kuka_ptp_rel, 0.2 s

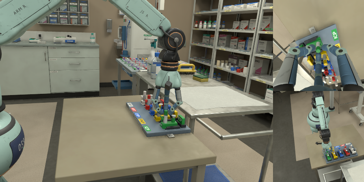R joints 5 40 80 1 54 -132, 576 -49 83, 0 0 -100, -60 80 0, 21, tips 0 -19 146, 16 10 147, -16 9 147. Torso joints 291. Base. Camera 262 -757 374, 26 92 -28, 96 -26 4

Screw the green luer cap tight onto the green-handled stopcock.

PTP_REL {A1 -0.02, A2 0.14, A3 -0.24, A4 -0.12, A5 0.25, A6 -2.77}
GRIP(10.6)
SET_thumb({thumb_x 0.0, thumb_y 2.0, thumb_z 0.5})
SET_index({index_x -2.5, index_y -1.6, index_z 0.0})
SET_middle({middle_x 2.6, middle_y -1.5, middle_z 0.0})
